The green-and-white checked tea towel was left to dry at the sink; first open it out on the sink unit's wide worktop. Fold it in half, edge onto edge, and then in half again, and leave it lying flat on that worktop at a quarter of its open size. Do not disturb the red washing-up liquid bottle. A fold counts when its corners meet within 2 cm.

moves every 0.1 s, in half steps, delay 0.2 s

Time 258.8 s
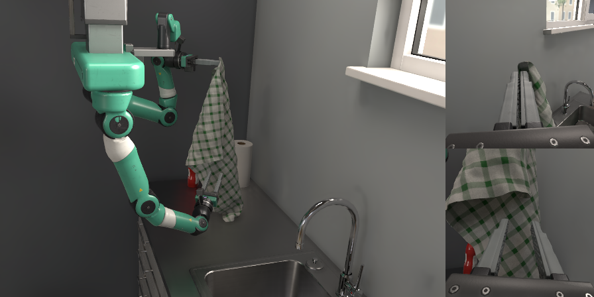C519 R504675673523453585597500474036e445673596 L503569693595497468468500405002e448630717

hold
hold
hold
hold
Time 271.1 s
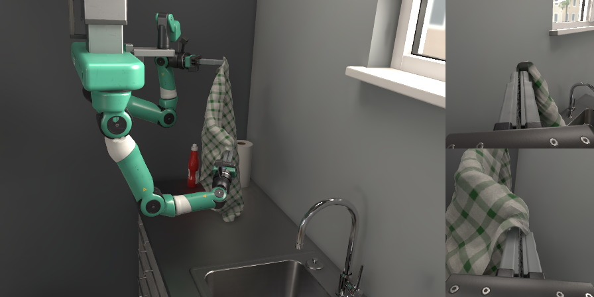C519 R520638665518448584597498478002e452671593 L508569698595495471471500404002e447631717

R551420442489504502500 L525502526499496498500
R553416451489506502500 L528502527499496498500
R555414460491508504500 L532502530499494498500
R555410468491510504500 L535504533
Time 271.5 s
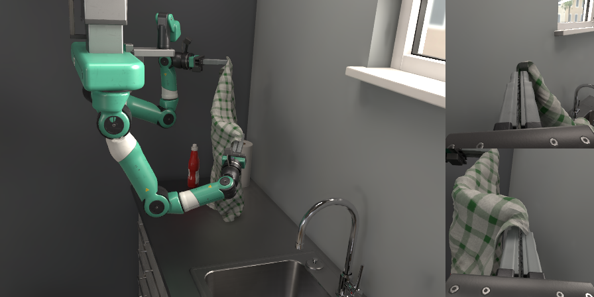C519 R528625654520454586597498476002e459668590 L512569702596494472472500404002e446632717

R558408473489512504500 L539504534500494498500
R559406477489512504500 L541506534500494498500
R562406482489514504500 L543506535501494496500
R563406484488514505500 L543506535499494496500
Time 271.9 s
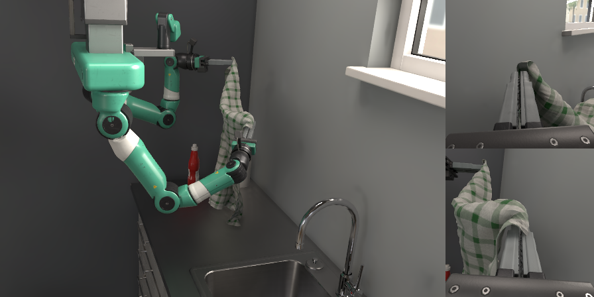C519 R537610649525460588596498471002e470662588 L518570708597493475475500403002e446632717

R565408487488516505500 L547506538499494498500
R570416492488518505500 L552506539499492498500
R575424497490520506500 L560506541500490498500
R581432505490522506500 L568508541500486498500
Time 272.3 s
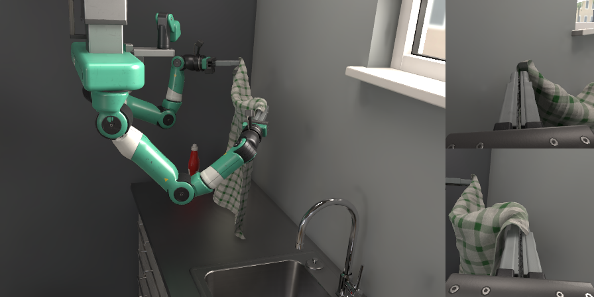C519 R548595646533467588593498464002e481651588 L525571714597491478478500403002e447632717

R587440512492526506500 L576508543500484500500
R594450520492528506500 L586510545500482500500
R601460526492530506500 L592510546500480500500
R604468531492532506500 L598510546500478500500
